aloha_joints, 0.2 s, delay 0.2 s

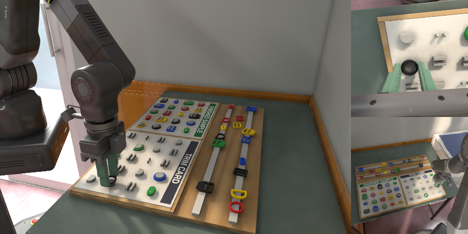R joints 38 39 102 0 39 -12, 351 -311 39, 0 0 -100, 44 90 0, 29. Torso joints 430. Camera 430 -854 439, 13 89 -43, 99 -15 -2
[0.664, 0.683, 1.780, -0.001, 0.679, -0.208, 0.27, 0.430]

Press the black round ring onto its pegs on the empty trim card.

[0.665, 0.712, 1.782, -0.001, 0.648, -0.209, 0.20, 0.430]
